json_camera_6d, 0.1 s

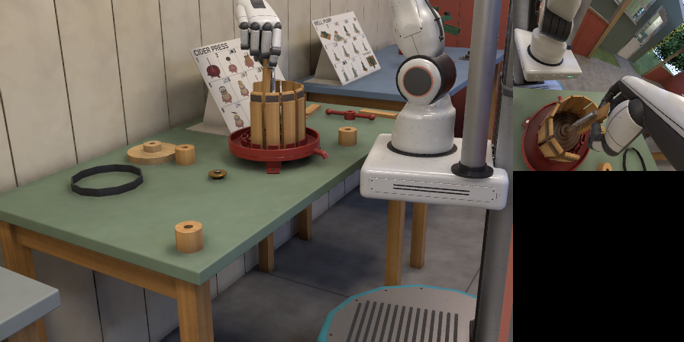R 25 -274 1597, 0 96 29, 31 28 -91, 18, tips 25 39 155, 24 93 157, 9 63 92, -14 60 82, -31 59 74. Base. Camera 1302, -3 -94 -34
{"arm": {"position": [0.025, -0.274, 1.597], "rotation": [0.952, -0.089, 0.293, 0.306, 0.280, -0.910], "gripper": 0.018, "thumb": [0.025, 0.039, 0.155], "index": [0.024, 0.093, 0.157], "middle": [0.009, 0.063, 0.092], "ring": [-0.014, 0.060, 0.082], "little": [-0.031, 0.059, 0.074]}, "base": [0.000, 0.000, 0.000]}

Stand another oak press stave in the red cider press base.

{"arm": {"position": [0.025, -0.265, 1.600], "rotation": [0.952, -0.087, 0.293, 0.306, 0.281, -0.910], "gripper": 0.014, "thumb": [0.025, 0.042, 0.154], "index": [0.024, 0.090, 0.156], "middle": [0.009, 0.063, 0.095], "ring": [-0.014, 0.059, 0.084], "little": [-0.030, 0.059, 0.075]}, "base": [0.000, 0.000, 0.000]}
